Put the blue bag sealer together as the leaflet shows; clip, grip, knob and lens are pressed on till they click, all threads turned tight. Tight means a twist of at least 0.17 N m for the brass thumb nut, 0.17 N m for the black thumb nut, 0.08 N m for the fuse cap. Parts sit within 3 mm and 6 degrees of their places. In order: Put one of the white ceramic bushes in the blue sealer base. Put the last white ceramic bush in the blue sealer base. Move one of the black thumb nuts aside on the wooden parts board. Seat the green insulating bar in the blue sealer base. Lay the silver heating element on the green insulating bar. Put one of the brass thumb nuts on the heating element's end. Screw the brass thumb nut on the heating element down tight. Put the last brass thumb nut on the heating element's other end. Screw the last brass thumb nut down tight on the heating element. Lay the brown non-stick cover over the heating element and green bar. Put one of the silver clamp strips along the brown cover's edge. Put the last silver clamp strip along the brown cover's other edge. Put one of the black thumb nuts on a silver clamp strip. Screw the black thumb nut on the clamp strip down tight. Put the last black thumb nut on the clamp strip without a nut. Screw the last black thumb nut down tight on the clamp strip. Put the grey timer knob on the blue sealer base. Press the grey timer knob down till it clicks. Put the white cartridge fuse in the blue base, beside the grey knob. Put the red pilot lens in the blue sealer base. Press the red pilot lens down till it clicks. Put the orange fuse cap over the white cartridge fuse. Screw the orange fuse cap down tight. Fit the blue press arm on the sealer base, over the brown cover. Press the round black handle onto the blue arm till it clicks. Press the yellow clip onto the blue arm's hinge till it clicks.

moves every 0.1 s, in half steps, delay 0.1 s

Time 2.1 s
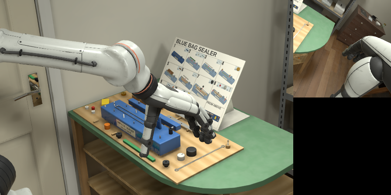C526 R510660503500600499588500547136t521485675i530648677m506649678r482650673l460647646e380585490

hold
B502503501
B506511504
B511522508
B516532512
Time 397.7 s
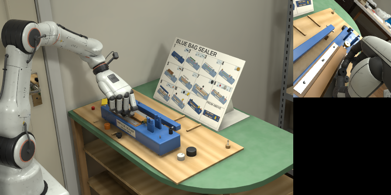C526 R465721656501600498572498430015t523541654i527591656m509563593r486560583l469558575e397612593

Rt486505500i513496500m500500503l501500502
Rt489506500i511494500r500499502
Rt495507500i504494500m500500502r500500502l500500502
Rt502508499i498493499
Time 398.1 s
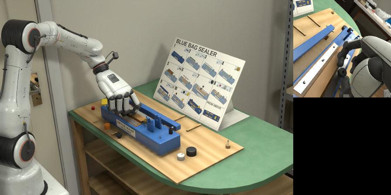C526 R465721656501600498572498430006t508547655i541585656m509563596r486559586l469558577e397612593

Rt505509499i495492498m500500501
Rt506506499i496494498m500500501r500500501l501500501
Rt506504499
Rt507503498i496496498m500500501r500500501
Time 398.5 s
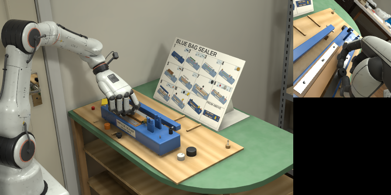C526 R465721656501600498572498430000t511551655i538582656m509563598r486559587l469558579e397612593

Rt508503498i495497498
Rt509502498i494497498
Rt510503497i493497497
Rt510504497i493496497
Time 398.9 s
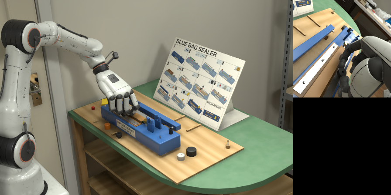C526 R465721656501600498572498430005t516547655i533584657m509563598r486559588l469558579e397612593

Rt509505497i494495497r500500501
Rt507506498i497495498m500500501
Rt504499500i499501500l500500501
Rt502496500i499504500
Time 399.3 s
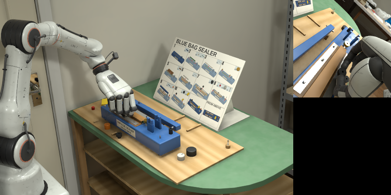C526 R465721656501600498572498430008t525545655i525586657m509562599r486559589l469558579e397612593

Rt502495500i499505500
Rt498496500i502504500
Rt491499500i508501500
Rt485503500i513497500
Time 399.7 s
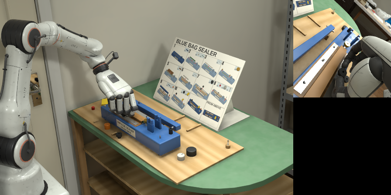C526 R465721656501600498572498430015t525541655i526591657m509563599r486559589l469558580e397612593

Rt485506500i514494500
Rt491507500i508494500
Rt499508499i501493499
Rt505509499i496492498
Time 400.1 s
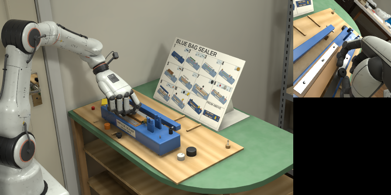C526 R465721656501600498572498430005t508547655i541585657m509563599r486559589l469558580e397612593

Rt506508498i495492497
Rt506504499i496496498
Rt506503499i496497498
Rt507502498i495497498
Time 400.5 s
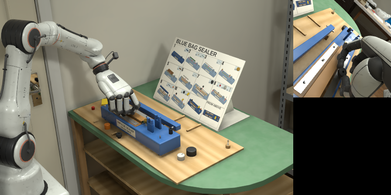C526 R465721656501600498572498430000t512551654i538581656m509563599r486559589l469558580e397612593

Rt508502498i495497498
Rt509503498i494497498
Rt510504498i494497498
Rt509504498i494496498
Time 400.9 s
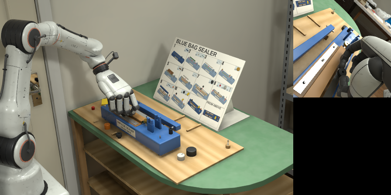C526 R465721656501600498572498430005t518547655i531584657m509563599r486559589l469558580e397612593

Rt508505498i496496498
Rt506506498
Rt503497500i499503500
Rt502495500i499506500
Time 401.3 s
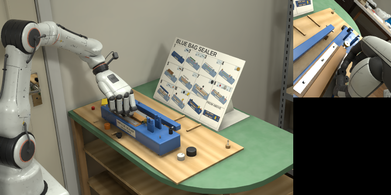C526 R465721656501600498572498430008t525545655i525586657m509563599r486559589l469558580e397612593

Rt500495500
Rt494497500i505503500
Rt487501500i511498500
Rt484505500i514495500
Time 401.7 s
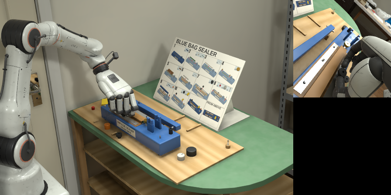C526 R465721656501600498572498430015t522541655i528591657m509563599r486559589l469558580e397612593

Rt489507499i511493499
Rt496507499i504494499
Rt503508499i498493499
Rt505508499i495492498
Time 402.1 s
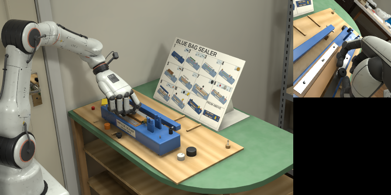C526 R465721656501600498572498430001t510550654i540582656m509563599r486559589l469558580e397612593

Rt506505499
Ri496496498
Rt506503498i496497498
Rt508502498i495498498
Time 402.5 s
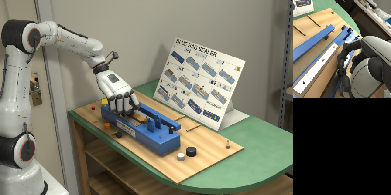C526 R465721656501600498572498430000t512550654i536581656m509563599r486559589l469558580e397612593

Rt509502498i494498498
Rt510503498i494498498
Rt510504498i494497498
Rt509505498i495496498
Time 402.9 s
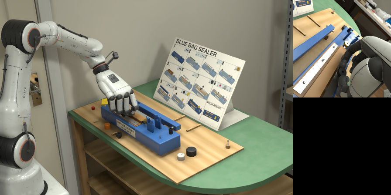C526 R465721656501600498572498430006t519547654i530585656m509563599r486559589l469558580e397612593

Rt507505498
Rt504499500i498502500
Rt502496500i499505500
Rt501495500i499505500
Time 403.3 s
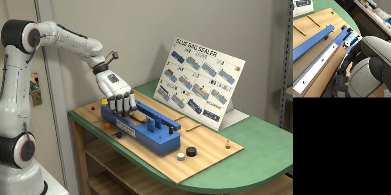C526 R465721656501600498572498430009t526545655i525587657m509563599r486559589l469558580e397612593

Rt497496500i503503500
Rt490499500i509500500
Rt485504500i514496500
Rt485506500i513494500
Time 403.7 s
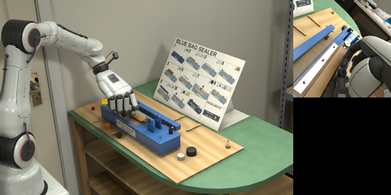C526 R465721656501600498572498430013t516542655i534590657m509563599r486559589l469558580e397612593

Rt492507499i506494499
Rt500508499i500493499
Rt505509498i495492498
Rt507506499
